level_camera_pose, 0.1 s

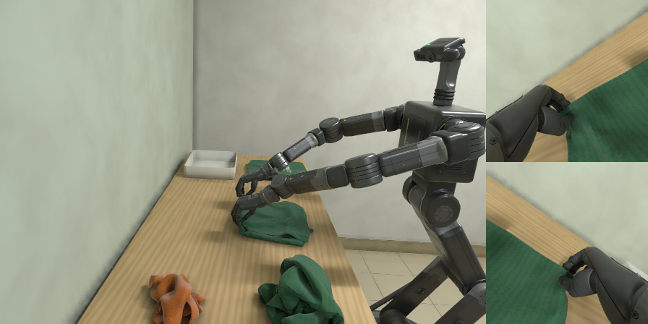R 31 619 1497, -24 97 -9, -97 -24 4, 2, tips 19 42 123, 25 59 126, 5 58 126, -13 51 122, -28 52 109. L 21 619 1271, -23 97 11, 97 24 -4, 1, tips 19 -43 122, 23 -61 126, 3 -58 125, -13 -53 122, -28 -53 109. Base. Camera 678, 1 29 96, 100 -5 0
R508655624476597491403476504002t500500500i500500500m500500500r500500500l500500500 L505655568477597511597524496001t500500500i500500500m500500500r500500500l500500500 B500500500

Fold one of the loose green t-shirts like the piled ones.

R505657624476597491403476504000t501533481i494476489m500487493r500499500 L503657568477597511597524496000t501471483i497524490m501512494r500501500
